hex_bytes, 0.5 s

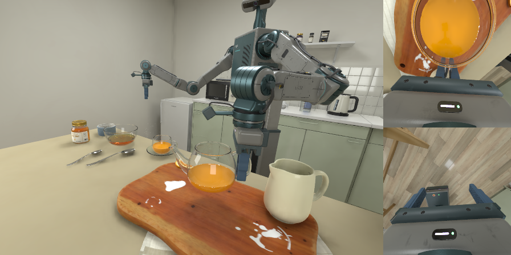R -316 165 1305, 0 100 0, -19 0 98, 110. L 129 220 381, 2 100 0, 15 0 99, 9. Camera 329, 1 28 96, 100 -5 0

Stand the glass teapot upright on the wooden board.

8008008008008008000007537E4A2E7F6818767FF6
